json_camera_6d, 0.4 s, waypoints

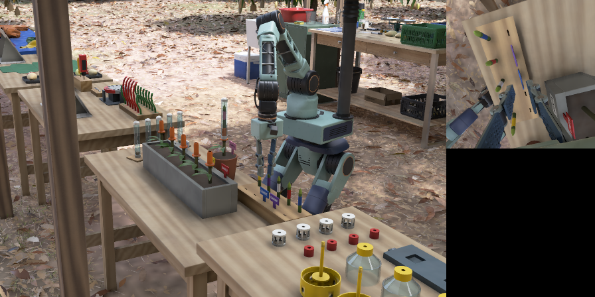R 148 74 1970, -1 95 31, -89 14 -44, 28. Camera 1550, 1 -95 -31
{"arm": {"position": [0.148, 0.074, 1.970], "rotation": [0.461, 0.280, -0.842, -0.888, 0.136, -0.440], "gripper": 0.028}}

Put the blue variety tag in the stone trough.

{"arm": {"position": [0.147, 0.143, 1.993], "rotation": [0.461, 0.280, -0.842, -0.887, 0.136, -0.440], "gripper": 0.028}}
